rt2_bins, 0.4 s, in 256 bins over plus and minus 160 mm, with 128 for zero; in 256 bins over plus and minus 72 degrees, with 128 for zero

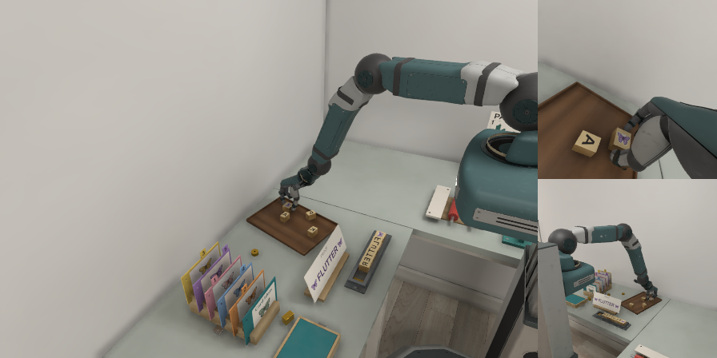R 673 -115 30, 5 12 -99, 92 -38 0, 23, tips 15 21 124, 15 73 125, 6 44 74. Camera 146 840 847, 45 -71 -54, -86 -50 -6

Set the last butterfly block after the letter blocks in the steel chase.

0 128 128 128 128 128 128 218 128 129 128 128 126 128 128 128 129
